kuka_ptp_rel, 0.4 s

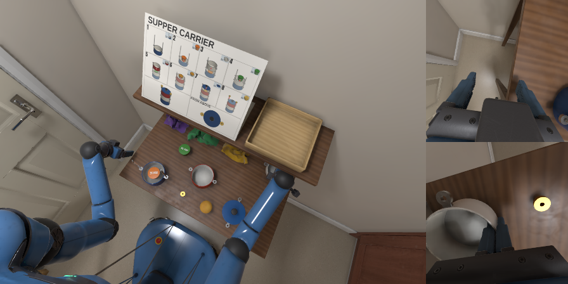R joints 9 28 80 2 -94 -97, 643 -298 40, 25 0 -97, -97 3 -24, 6. L joints 41 0 117 16 -97 -36, 429 435 45, 42 0 -91, 0 -100 0, 80. Torso joints 636. Base. Camera 293 -133 1037, 36 17 -92, 47 -88 2

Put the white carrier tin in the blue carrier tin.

R: PTP_REL {A1 0.41, A2 -7.95, A3 15.16, A4 0.54, A5 -5.68, A6 -1.89}
R: GRIP(0.0)
